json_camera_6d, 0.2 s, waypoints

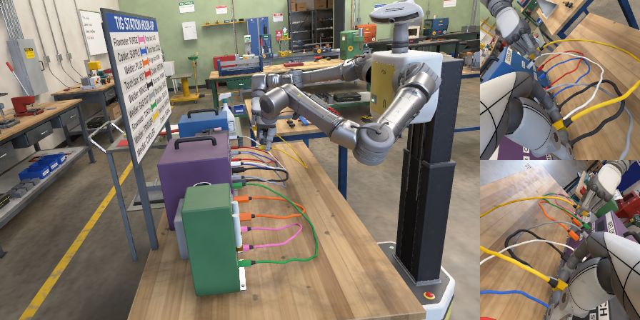R 87 -137 1564, -9 93 35, -3 35 -94, 4, tips 17 36 122, 19 65 122, 7 48 68, -11 46 60. L 101 -42 1312, -9 93 35, 9 36 -93, 3, tips 18 -37 122, 19 -65 123, 7 -48 68, -11 -47 60. Base. Camera 650, -9 -93 -36
{"right": {"position": [0.087, -0.137, 1.564], "rotation": [0.995, 0.100, 0.003, -0.032, 0.345, -0.938], "gripper": 0.004, "thumb": [0.017, 0.036, 0.122], "index": [0.019, 0.065, 0.122], "middle": [0.007, 0.048, 0.068], "ring": [-0.011, 0.046, 0.060]}, "left": {"position": [0.101, -0.042, 1.312], "rotation": [0.992, 0.052, 0.111, 0.086, 0.356, -0.930], "gripper": 0.003, "thumb": [0.018, -0.037, 0.122], "index": [0.019, -0.065, 0.123], "middle": [0.007, -0.048, 0.068], "ring": [-0.011, -0.047, 0.060]}, "base": [0.000, 0.000, 0.000]}

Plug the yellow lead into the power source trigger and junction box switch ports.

{"right": {"position": [0.086, -0.135, 1.564], "rotation": [0.995, 0.099, -0.004, -0.038, 0.346, -0.937], "gripper": 0.000, "thumb": [0.020, 0.055, 0.114], "index": [0.021, 0.052, 0.117], "middle": [0.007, 0.048, 0.069], "ring": [-0.011, 0.046, 0.061]}, "left": {"position": [0.099, -0.041, 1.312], "rotation": [0.992, 0.045, 0.115, 0.092, 0.356, -0.930], "gripper": 0.000, "thumb": [0.021, -0.057, 0.114], "index": [0.021, -0.049, 0.116], "middle": [0.007, -0.048, 0.068], "ring": [-0.011, -0.046, 0.061]}, "base": [0.000, 0.000, 0.000]}
